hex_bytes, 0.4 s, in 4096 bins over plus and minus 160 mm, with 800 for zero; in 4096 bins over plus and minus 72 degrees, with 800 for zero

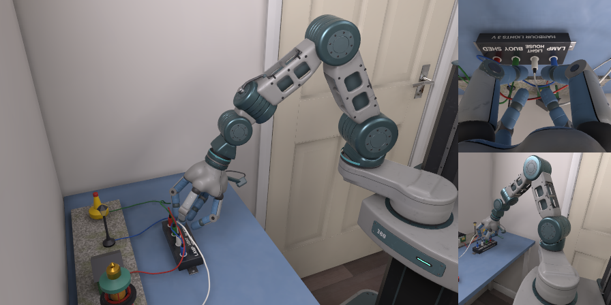R -99 594 732, -45 87 -20, -30 -35 -89, 35, tips 0 -27 158, 26 0 157, 0 27 158, -27 0 157. Camera 699, 1 48 87, 100 -1 0

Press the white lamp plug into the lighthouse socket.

6B68CF5528278197FC9B1800767800899800800800893800767800800
